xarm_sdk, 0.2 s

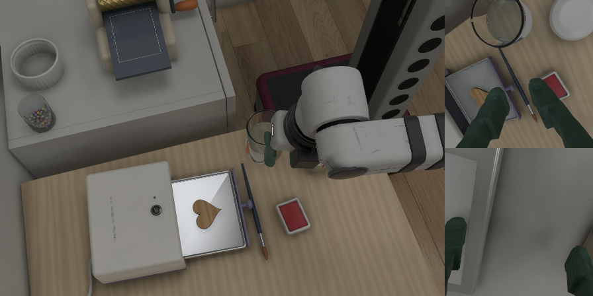R 562 -212 71, 0 0 -100, 0 100 0, 100. L 351 384 106, 15 -16 -98, -95 24 -18, 23. Camera 502 670 800, -8 -42 -90, -97 25 -3
right.set_servo_cartesian([562.0, -211.8, 70.9, 180.0, 0.0, -180.0])
right.set_gripper_position(850)
left.set_servo_cartesian([350.7, 383.9, 105.9, -169.5, -6.8, -105.4])
left.set_gripper_position(194)

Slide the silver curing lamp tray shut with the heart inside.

right.set_servo_cartesian([561.8, -212.0, 71.0, 180.0, 0.0, -180.0])
left.set_servo_cartesian([353.3, 389.2, 89.6, -168.9, -10.1, -85.5])
left.set_gripper_position(7)
